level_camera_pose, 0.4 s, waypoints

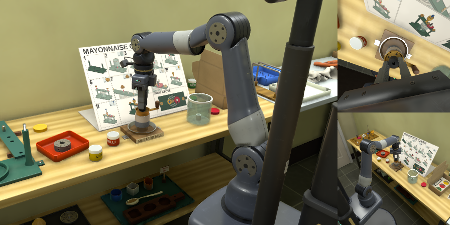R -69 504 1169, 0 100 0, 25 0 97, 26. Camera 625, 2 42 91, 100 -5 0
R483626542500600500525500597026

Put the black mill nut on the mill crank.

R483627542500600500591500541018
